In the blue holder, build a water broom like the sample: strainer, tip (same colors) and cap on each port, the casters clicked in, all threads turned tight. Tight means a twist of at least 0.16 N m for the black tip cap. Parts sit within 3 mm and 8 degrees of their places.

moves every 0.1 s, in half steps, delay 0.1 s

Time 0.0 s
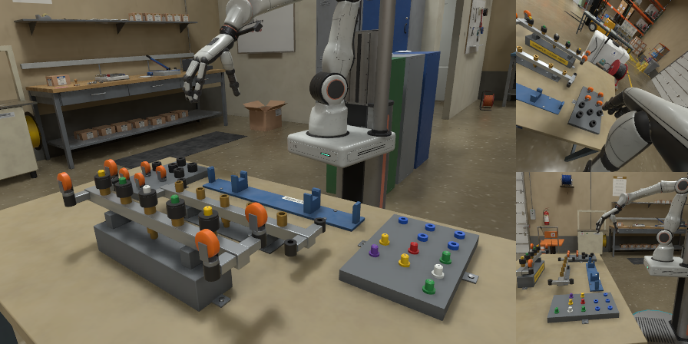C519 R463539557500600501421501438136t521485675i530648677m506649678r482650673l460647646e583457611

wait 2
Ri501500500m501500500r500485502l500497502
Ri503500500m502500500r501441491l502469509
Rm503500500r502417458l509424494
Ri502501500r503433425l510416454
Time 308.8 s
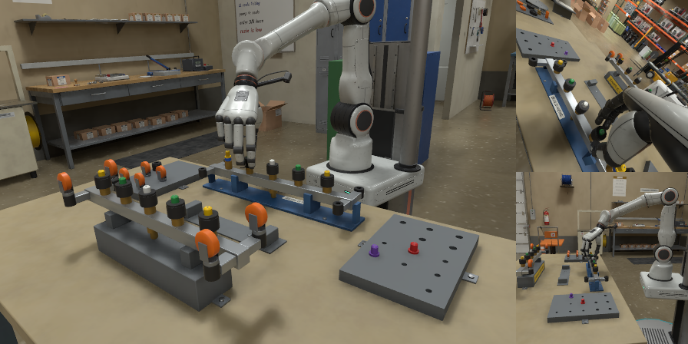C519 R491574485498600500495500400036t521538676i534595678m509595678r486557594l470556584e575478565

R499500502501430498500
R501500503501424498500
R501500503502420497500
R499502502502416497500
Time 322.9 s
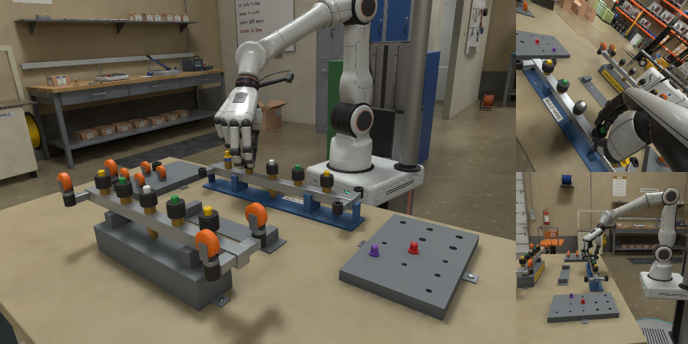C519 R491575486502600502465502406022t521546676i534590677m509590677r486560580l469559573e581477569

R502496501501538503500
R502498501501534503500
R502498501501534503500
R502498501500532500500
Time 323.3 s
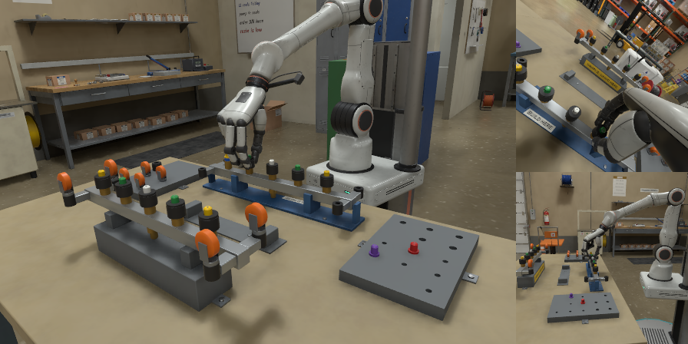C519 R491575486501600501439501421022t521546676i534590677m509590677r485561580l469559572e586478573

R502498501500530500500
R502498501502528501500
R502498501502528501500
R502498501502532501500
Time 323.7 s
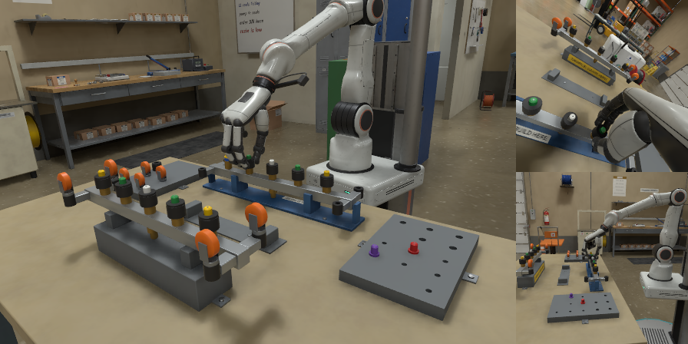C519 R491575485501600501420501440022t521546676i534590678m509590677r485561580l469559572e588478575

R502498501502534501500
R502498501500536500500
R502498501500542500500
R502498501502552501500t503514496
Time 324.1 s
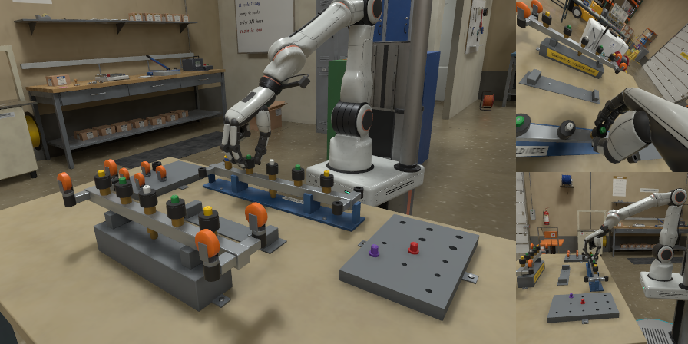C519 R491575485500600501409500459022t521546676i534590678m509590677r485561580l469559572e587478575

R500498500502560501500
R500498500503572499500
R500498500503584499500
R499498497503592499500
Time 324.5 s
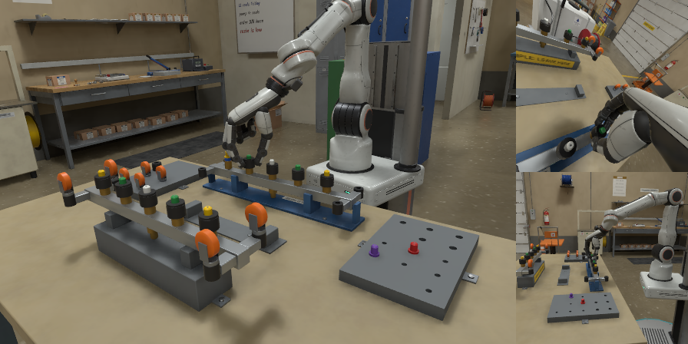C519 R491575485499600500400499504022t523546676i534590678m509589677r485561580l469559572e581478570

R499498497501596498500
R498498499501598498500
R498498499502602497500
R497498501502604497500
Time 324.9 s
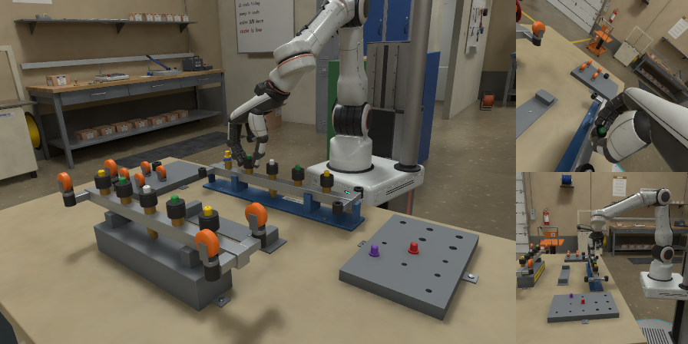C519 R491575484498600500435499576022t523546676i534590678m509589677r485561580l469559572e566481546

R497498501502606497500t501514496m499494498
R496500502502608497500
R496500502499606497500
R498500503499606497500t501513497i499494499m500494498
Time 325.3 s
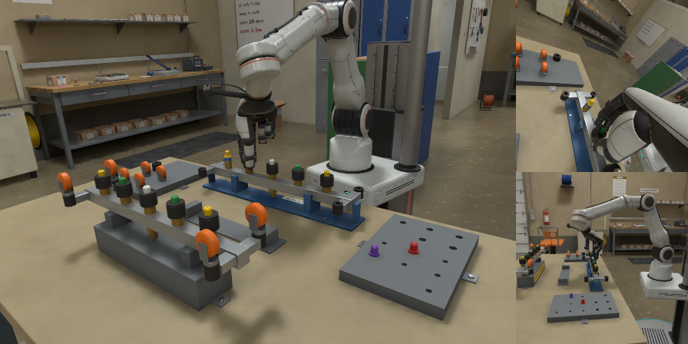C519 R490575484498600502500498600022t522546676i533590677m508589677r485561580l469559572e555488533

R499498504498606496500
R498498503497604498500
R499498504497598498500t502511497i499495499m500495498
R499498504497586498500t502508498i500496499m500496499
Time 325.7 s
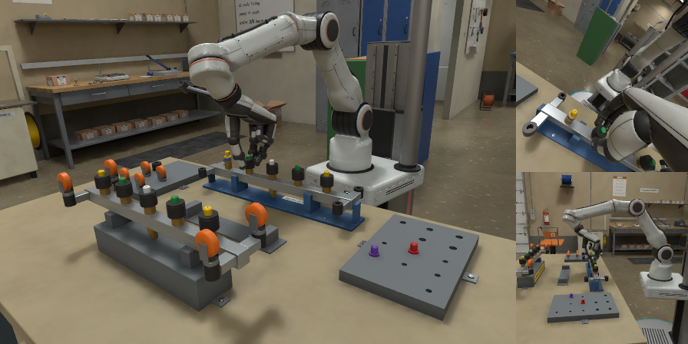C519 R490575485498600503578500563023t521546676i533590678m508589678r485561580l469559572e540495531

R499498504497574498500t502507498i500498499m500497499
R501498503494546498500t502505498
R501498503494516498500t502505499m500498499
Rt502506499m500497499r500500501l501500501
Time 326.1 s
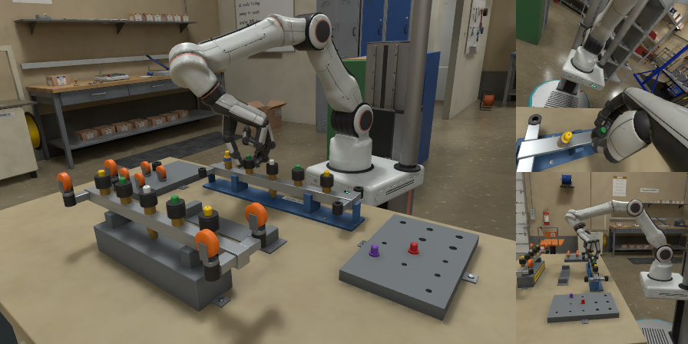C519 R490576485499600504597500524024t521545676i534590678m508590678r485561580l469559572e538494535

Rt502511497i499496499m500495498
R501498503498504499500t502513497i499495499m500494498
R501498503500528500500i499494499r500500499l500500499
R501498503500548500500t502512497
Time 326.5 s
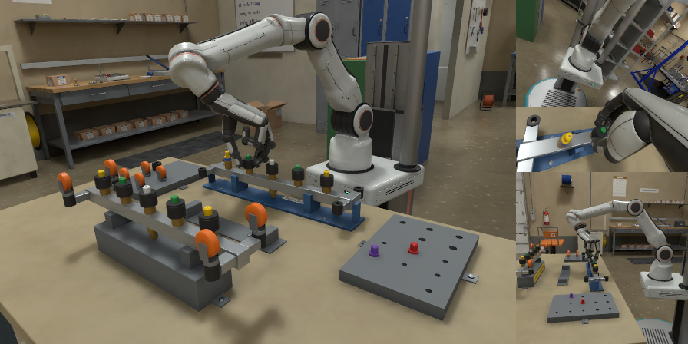C519 R490576485500600502598499522023t522546676i534590678m508589678r485561581l469560573e538494535

R501498503497536501500t502510497
R501498503497514501500t502509498i499496499m500495499
Rt501507498i499497499m500496499
Rt501506499
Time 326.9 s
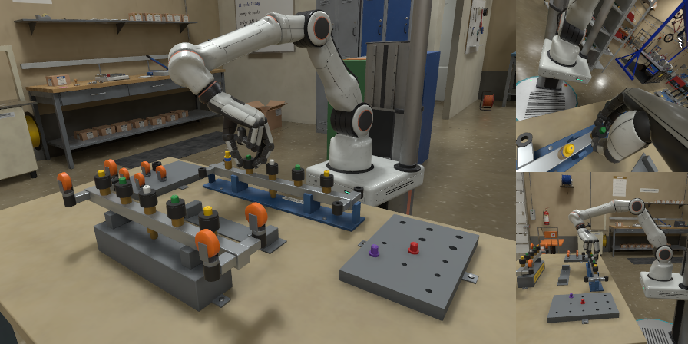C519 R490576485500600503600500499023t522545676i534590678m508589678r486561580l468559572e539492539

Rt501504499i500498499m500498499
R501498503500498500500t500502500i500499500m500499500
R501498503500494500500t500500499i500501500m500501500
R502498501500492500500t500499500i500501500m500501500
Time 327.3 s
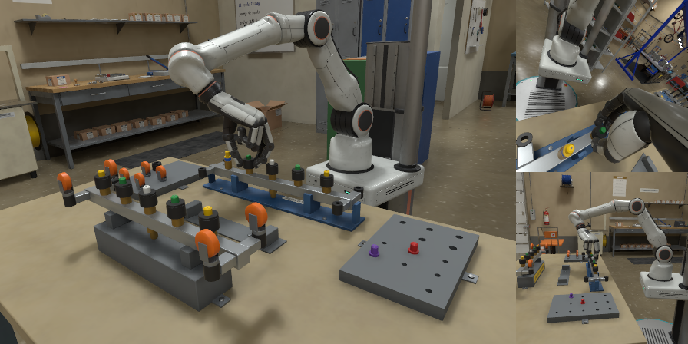C519 R490576485500600502600500501025t522544677i534591678m508590678r486561580l468559572e539493539

R502498501500490500500t500498500i500502500m500502500
R502498501500470500500t500498500i500502500m500502500
R502498501500446500500t500495500i500504500m500505500r500499502l500499502
R503500499500432500500i500502500r500498506
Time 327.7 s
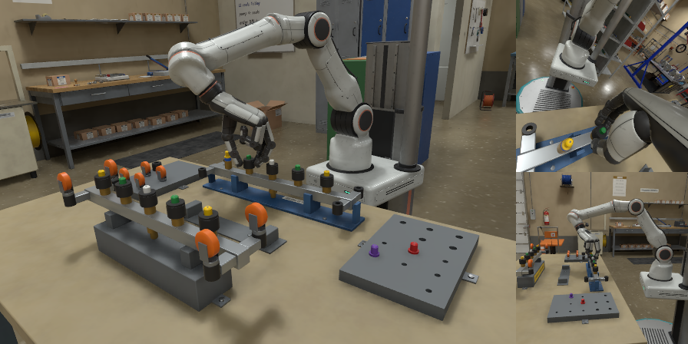C519 R490575485500600502598500518029t521542677i534593678m508593678r486561580l468559572e539493537

R503500499500424500500m500502500r500498505l501497507
R503500499502414501500r500498509l502496506
R504500498504406501500t500499500l501498507
R506500499504400501500r500499506l501500505
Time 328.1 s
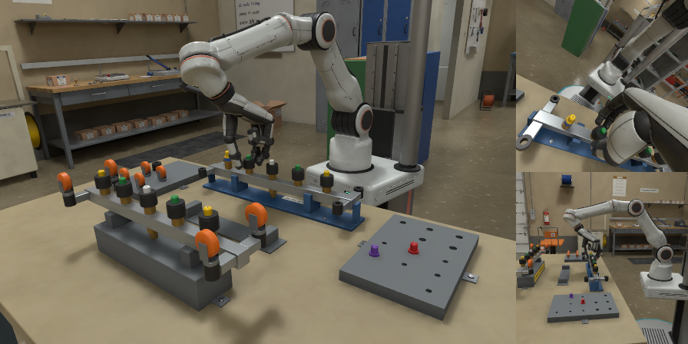C519 R490575485499600500570500571035t521539677i534595678m508596678r486558589l469555580e541494531

R504498501502398501500l501500503
R503496502502396501500r500500502l501500502
R503496502502394501500
R503498502502396501500
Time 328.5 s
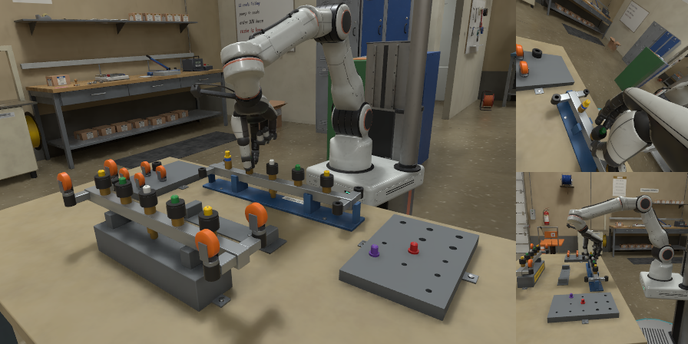C519 R490575484500600501490499599036t521538677i534595678m508596678r486557593l470555584e556487535

R503496502501396503500
R505496503499398502500
R505496503499398502500
R502498504499402502500
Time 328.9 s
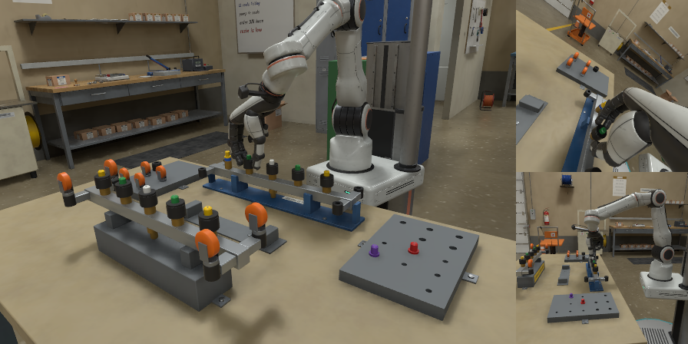C519 R491575484500600502429499571036t521538677i534595678m508596678r486557594l470555584e567481547

R504498505497406501500
R503496507497410501500
R501496506496412502500
R501496503496424502500
